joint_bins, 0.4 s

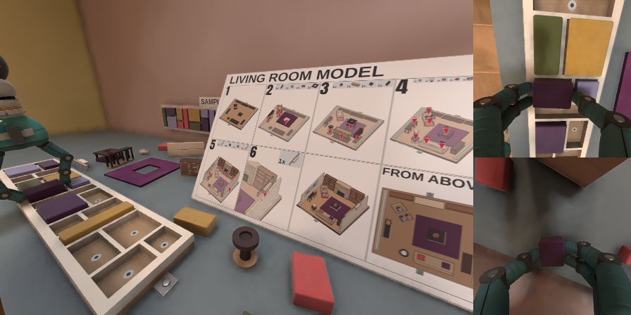R joints 55 104 -72 73 116 -63 -98, 359 -671 42, -1 0 -100, 20 98 -1, 30, tips 0 -25 145, 12 23 146, -12 23 147. L joints 98 69 -96 74 -75 65 -17, 580 357 49, 6 -4 -100, 76 -64 7, 55, tips 0 37 146, 12 -35 146, -12 -35 146. Torso joints 446. Base. Camera 197 -14 228, 93 -14 -33, -15 -99 0

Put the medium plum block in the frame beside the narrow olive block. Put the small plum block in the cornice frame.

133 137 135 131 127 114 129 32 128 128 128 128 128 128 128 127 128 133 123 127 122 128 140 128 127 128 131 128 128 125 128 128 125 128 128 128 128 128
